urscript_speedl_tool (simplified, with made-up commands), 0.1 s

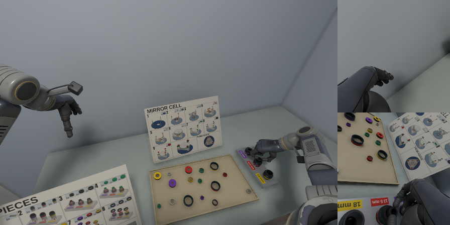R 455 653 431, 0 100 0, -91 0 40, 7, tips 17 31 107, 18 61 109, 6 44 67, -10 42 60, -22 41 54. L -332 351 382, 0 100 0, 24 0 -97, 96, tips 15 12 123, 21 -106 124, 4 -106 125, -13 -107 122, -28 -104 102. Base. Camera 716, 0 63 78, 100 0 0

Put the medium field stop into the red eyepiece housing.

right: speedl(in_tool([0.005, -0.002, 0.005, 0.00, 0.00, 0.00]), a=5)
right: rq_move(248)
right: set_thumb([0.000, 0.000, 0.000])
right: set_index([0.000, 0.000, 0.000])
right: set_middle([0.000, 0.000, 0.000])
right: set_ring([0.000, 0.000, 0.000])
right: set_little([0.000, 0.000, 0.000])
left: speedl(in_tool([0.000, 0.000, 0.000, 0.00, 0.00, 0.00]), a=5)
left: rq_move(0)
left: set_thumb([0.000, 0.000, 0.000])
left: set_index([0.000, 0.000, 0.000])
left: set_middle([0.000, 0.000, 0.000])
left: set_ring([0.000, 0.000, 0.000])
left: set_little([0.000, 0.000, 0.000])
set_base([0.000, 0.000, 0.00])
